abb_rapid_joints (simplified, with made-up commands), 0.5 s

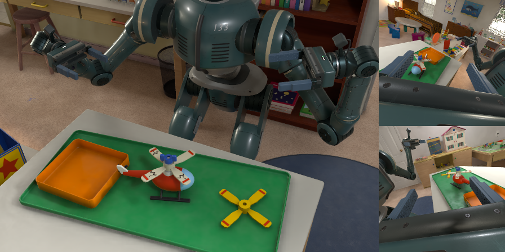R joints 16 38 24 115 -57 89 -41, 374 -248 232, 18 98 -8, 98 -18 1, 107. L joints 18 41 47 128 -59 89 -10, 315 291 314, 47 -88 -8, -88 -48 7, 109. Torso joints 258. Base. Camera 1170 477 848, -69 -35 -64, -43 90 -3
T_ROB_R: MoveAbsJ [15.8,38.3,24.3,114.6,-56.6,88.5,-40.6], v10, fine, tool0;
T_ROB_R: g_MoveTo 107.4;
T_ROB_L: MoveAbsJ [17.5,41.2,47.5,127.5,-59.1,89.4,-10.4], v10, fine, tool0;
T_ROB_L: g_MoveTo 109.3;
Set_torso [258.0];
Set_base [0.0,0.0,0.0];

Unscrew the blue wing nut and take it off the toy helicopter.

T_ROB_R: MoveAbsJ [19.5,37.9,16.6,115.5,-64.0,87.3,-46.5], v100, fine, tool0;
T_ROB_R: g_MoveTo 46.4;
T_ROB_L: MoveAbsJ [26.4,45.5,29.2,121.4,-59.7,92.4,-25.9], v150, fine, tool0;
T_ROB_L: g_MoveTo 62.2;
Set_base [0.1,-0.1,0.0];
